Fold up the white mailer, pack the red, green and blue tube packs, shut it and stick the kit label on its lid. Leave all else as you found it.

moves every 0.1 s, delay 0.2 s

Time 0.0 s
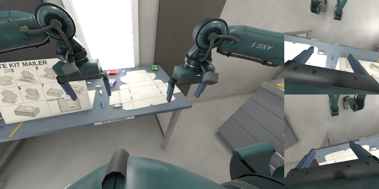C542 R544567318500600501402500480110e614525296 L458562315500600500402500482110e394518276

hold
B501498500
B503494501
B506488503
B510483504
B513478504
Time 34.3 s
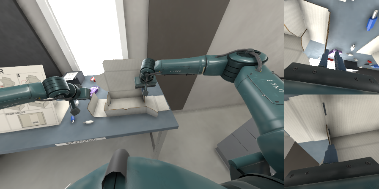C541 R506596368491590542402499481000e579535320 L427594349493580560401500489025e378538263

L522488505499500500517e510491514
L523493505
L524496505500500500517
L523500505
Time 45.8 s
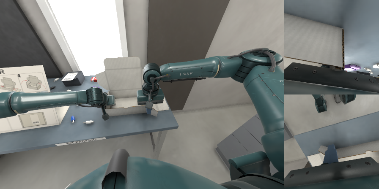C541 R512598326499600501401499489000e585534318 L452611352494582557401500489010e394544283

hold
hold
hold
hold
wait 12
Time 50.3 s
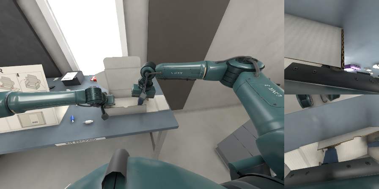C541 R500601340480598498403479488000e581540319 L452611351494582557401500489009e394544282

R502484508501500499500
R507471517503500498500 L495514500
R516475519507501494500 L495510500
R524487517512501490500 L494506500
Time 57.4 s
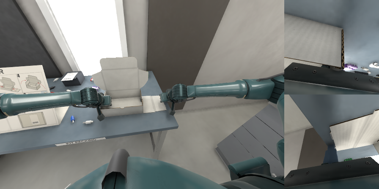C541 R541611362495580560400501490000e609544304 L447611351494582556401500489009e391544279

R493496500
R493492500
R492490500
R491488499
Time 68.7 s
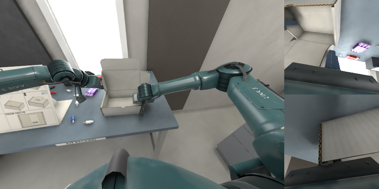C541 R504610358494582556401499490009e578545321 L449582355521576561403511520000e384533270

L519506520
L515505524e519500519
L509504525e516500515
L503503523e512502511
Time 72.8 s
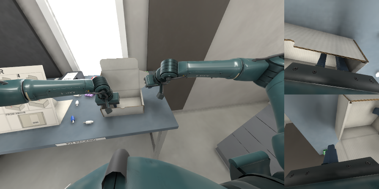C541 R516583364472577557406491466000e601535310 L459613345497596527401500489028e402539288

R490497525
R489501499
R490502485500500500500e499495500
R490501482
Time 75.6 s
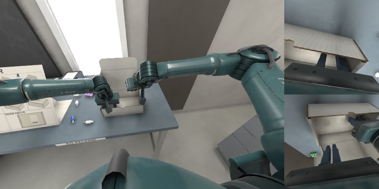C541 R493582352470577556407491464012e583531318 L459612345497597526401500489028e402539287

R528490478496513494540 L490454489505501500540
R534495479496509495540 L484461484505500501540
R541499478496505497535 L475472477506500501540
R546503478496502499500 L466481471508500501534e465490460
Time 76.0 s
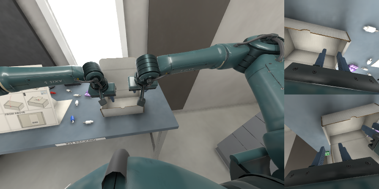C542 R503576343490582556401498486048e582525317 L457594342497595530401500490040e397530283

R547505479496500499500 L462487468508500501500
R544504480496500499500 L462487467507500501500
R527503487 L461487467507500501500
R509502496 L464488470507500501500
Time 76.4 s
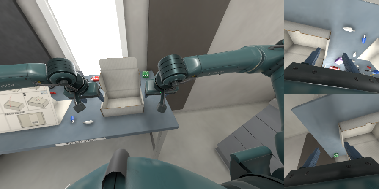C542 R522577333495586551401500490083e599526309 L443584330496591541401500490076e383526266

L478493482504500501500
L493498495
hold
R500500500
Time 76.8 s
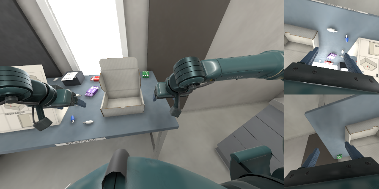C541 R529577330495587550401500490083e606527304 L429579319495587550400500490083e372529245

hold
hold
R500500499 L500500499
R500499499 L500499498
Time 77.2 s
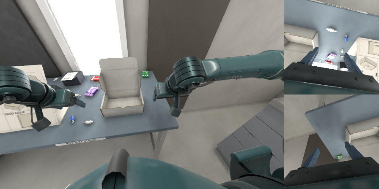C542 R529578329495587550401500490083e606527304 L429579319495587549400499490083e372529245

hold
R501500500
hold
hold
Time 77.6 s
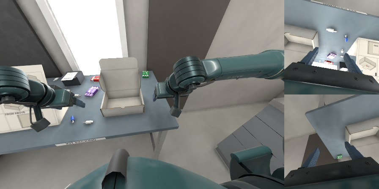C542 R529577329495587550401500490083e606527304 L429579318495587549400499490083e372529245

R524502513500505500500
R548503525499511500500e535511470
R558504529499512500500e536511464
R556503529500512500500
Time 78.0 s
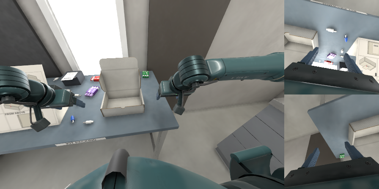C542 R536578333498587550400500495083e610528301 L429579318495587549400500490083e372529245

R556503529500512500500
R557503528500512499500
R557503528499513499500
R555503529499513500500
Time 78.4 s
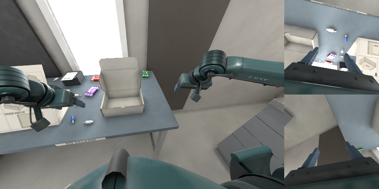C542 R562579346506587548401500514083e623534286 L429579318495587549400499490083e372529245

R556503529500512500500
R556503528500512500500
R556503529500512500500
R555503529500512499500e499498501
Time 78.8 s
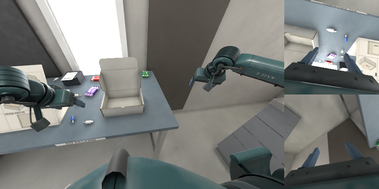C542 R587581358515588545405500532083e628538279 L429579318495587549400499490083e372529245

R555503528500512499500e497496506
R550502526500511500500e495497510
R530502516500507500500
R509500506
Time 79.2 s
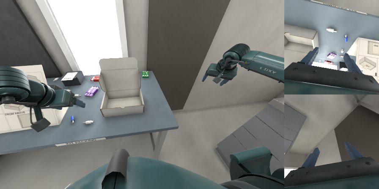C542 R611582370523588541413500549083e628538279 L429579318495587549400499490083e372529245

hold
hold
hold
hold
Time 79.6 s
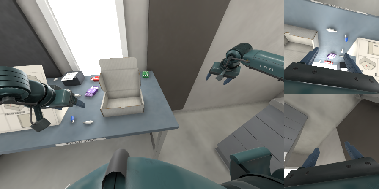C542 R617582373524588540415500553083e627537281 L429579318495587549400499490083e372529245

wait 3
B501500503
B503499513
B505499527
B508499541
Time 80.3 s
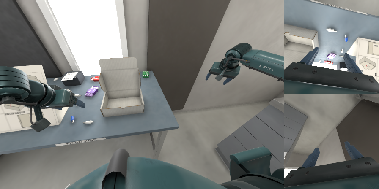C541 R616582373524588540415500553083e627537281 L429579318495587549400499490083e372529245

B511498553
B513497562
R500501501 B514497568
B515498571
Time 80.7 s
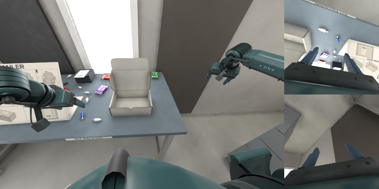C541 R616582373524588540415500552083e627537281 L429579318495587549401499490083e372529245

B515498572
B514498570
B513498564
B512498555
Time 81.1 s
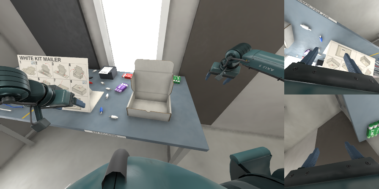C542 R616582373524588540415500553083e627537281 L429579318495587549400499490083e372529245

B509498545
B506499533
B504500519
hold
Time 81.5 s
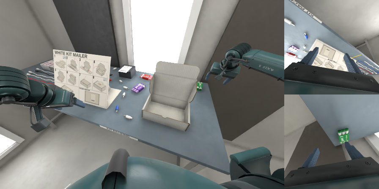C542 R616583373525588540415500553083e627537281 L429579318495587549400500490083e372529244

R500500500
hold
hold
hold
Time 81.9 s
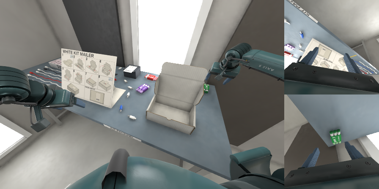C542 R616583373524588540415500553083e626537281 L429579318495587549400499490083e372529245

hold
hold
R504503520
R508507539
R507514540
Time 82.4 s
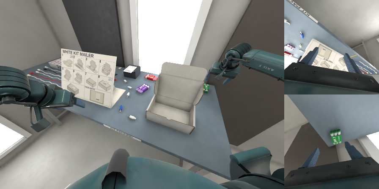C542 R616582373524588540415500553083e627537281 L429579318495587549401499490083e372529245

R505520530500501499500
R504529516
R501534506
R501523501
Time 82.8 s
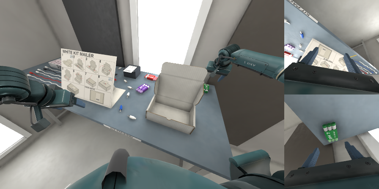C542 R619588388525588539415500553083e618537293 L429579318495587549401499490083e372529245

R500507500
hold
hold
hold
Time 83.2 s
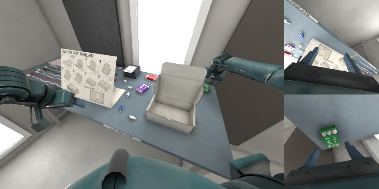C542 R620597390526588539416500554083e617540295 L429579318495587549400499490083e372529245

hold
hold
R501500500
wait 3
R504517507500498501490
R507533513
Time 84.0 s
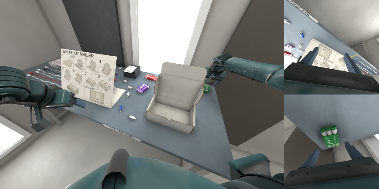C542 R620597390525588540415500553083e617540295 L429579318495587549400499490083e372529245

R505535509500499500500
R501526503500499500500
R500513500
hold
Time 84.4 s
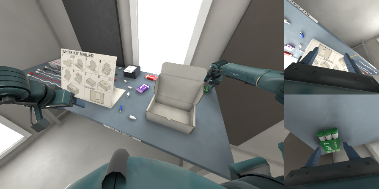C542 R622608393524588540414500552073e614544299 L429579318495587549400499490083e372529245

hold
R500500499500500500482
hold
R500500500
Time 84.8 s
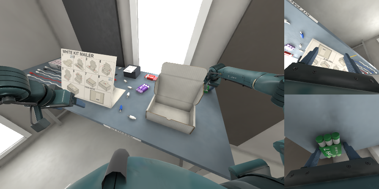C542 R622611394524588540414500551073e613546299 L429579318495587549400499490083e372529245

hold
hold
hold
R500485500
R499469499
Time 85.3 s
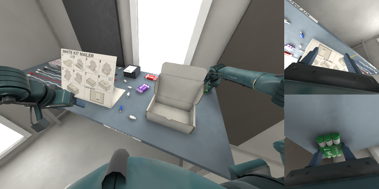C542 R622611394524588540414500551058e613546299 L429579318495587549400499490083e372529245

R495456488
R491451474e521480474
R498460460500496500500
R506473448500492500500
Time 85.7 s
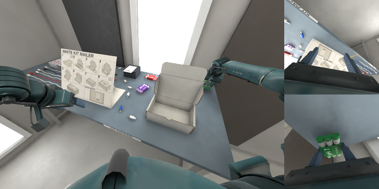C542 R621600391524588540414500551058e616541296 L429579318495587549400499490083e372529245

R512483442500491500500
R512487443500491500500
R507493464499494500500
hold
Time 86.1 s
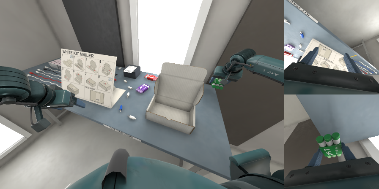C542 R622586370520588543410500543058e629540274 L429579318495587549400499490083e372529245

R500501499
R500501500
hold
hold
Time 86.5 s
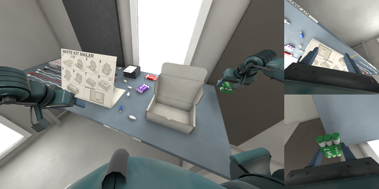C542 R624585361518588543408500538058e633542265 L429579318495587549400499490083e372529245

B498501500
B494505500
B487511500
B480517500
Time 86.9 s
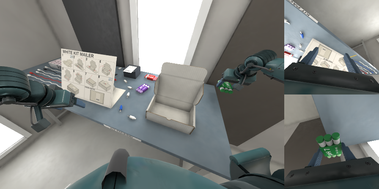C542 R624585361518588543408500538058e633542265 L429579318495587549401499490083e372529245

B474522500
B469526500
B465529500
B461532500
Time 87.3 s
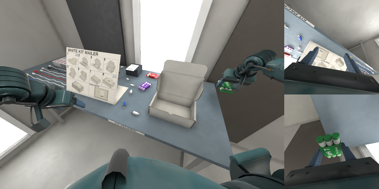C542 R624585361518588543408500538058e633542265 L429579318494587549401499490083e372529245

B459534500
B458535500
B457535500
B459534500
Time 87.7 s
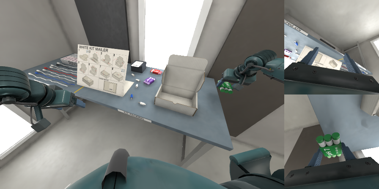C541 R624585361518588543408500538058e633542266 L429579318495587549401499490083e372529245

B461533500
B464530500
B468526500
B473522500
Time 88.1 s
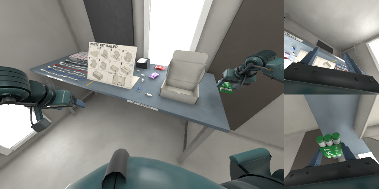C541 R624585361518588543408500538058e633542265 L429579318495587549400499490083e372529245

B479517500
B486512500
B492507500
B498503500
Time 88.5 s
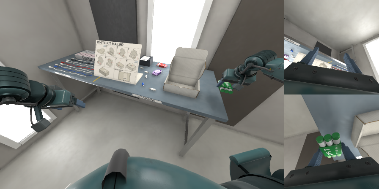C541 R624585361518588543408500538058e633542266 L429579318495587549400500490083e372529245

B503505499
B507510499
B510517499
B512522500
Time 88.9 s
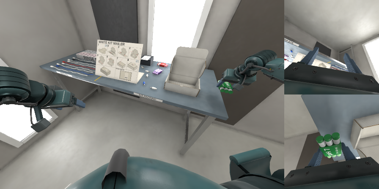C541 R624585361518588543408500538058e632542265 L429579318494587549400499490083e372529245

B515527499
B517530499
B518532499
B519534499
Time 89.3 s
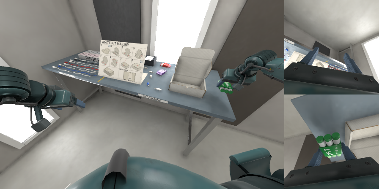C541 R624585361518588543408500538058e632542266 L429579318494587549401499490083e372529245

B520535499
B520535499
B519533499
B518530499
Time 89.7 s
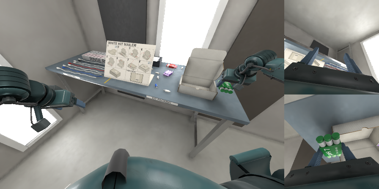C542 R624585361518588543408500538058e633542265 L429579318495587549400499490083e372529245

B516527499
B513523499
B510518499
B508513499
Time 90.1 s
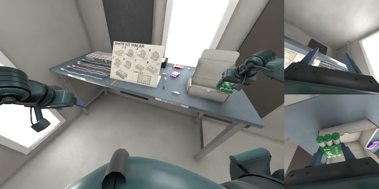C542 R624585361518588543408500538058e633542265 L429579318495587549400499490083e372529245

B504507500
hold
hold
hold
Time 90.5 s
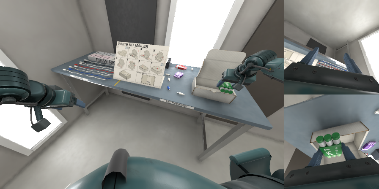C542 R624585361518588543408500538058e633542265 L429579318495587549400500490083e372529245

hold
hold
hold
R507503518
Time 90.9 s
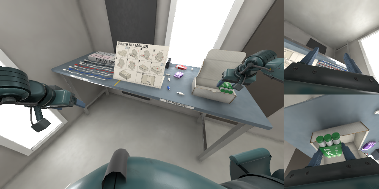C542 R624585361518588543408500538058e633542265 L429579318495587549401499490083e372529245

R514507535500501500500
R515511539
R514515533
R511524520
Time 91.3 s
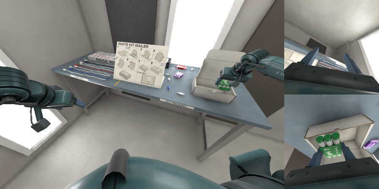C542 R628587371518589543408500539058e631540272 L429579318495587549400499490083e372529245

R509533508
R508536502
R506534502
R503529501
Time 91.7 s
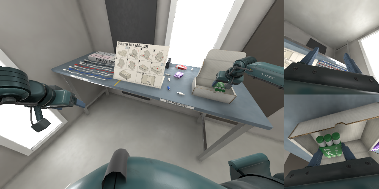C542 R633598378518589543408500539058e627541281 L429579318495587549400499490083e372529245

R502522501500500500512
R501512501
R500504500
hold
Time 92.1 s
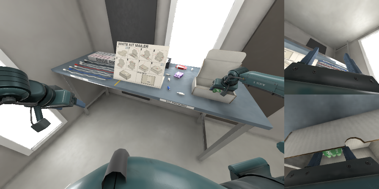C542 R634610379518588543408500539064e626544283 L429579318495587549400499490083e372529245

hold
hold
R499484498
R498467496
R494457492
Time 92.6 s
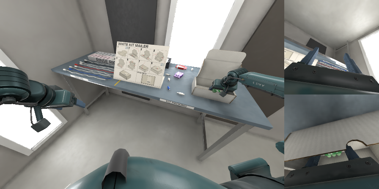C542 R634610379518588543408500539070e625544283 L429579318495587549401499490083e372529245

R492456487
R497458475
R506465464500502500540
R524476460500506500500
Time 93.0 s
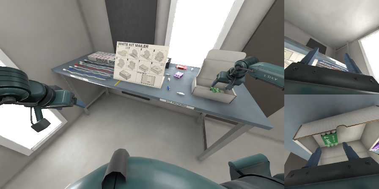C542 R632593375518588543408500539070e628541277 L429579318495587549401499490083e372529245

R535488464500509500500
R526496478500507500500
R509499493
hold
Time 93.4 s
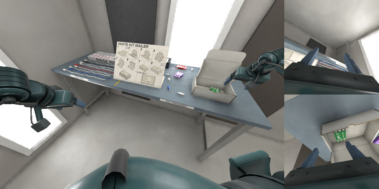C542 R640582359522588542411500546093e634542262 L429579318495587549400499490083e372529245

hold
hold
hold
R500501500
R500501501
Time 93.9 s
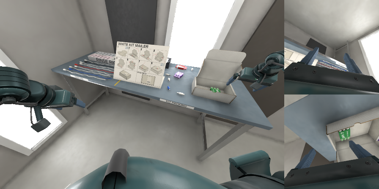C542 R642582357523588541412500548110e634542260 L429579318495587549400499490083e372529245

hold
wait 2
B501501500
B504504500
B508509500
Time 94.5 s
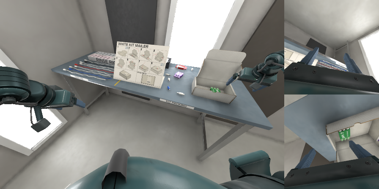C542 R642582357523588541412500548110e634542261 L429579318495587549400499490083e372529245

R499500500 B512515500
B516520500
B519523499
B522527499
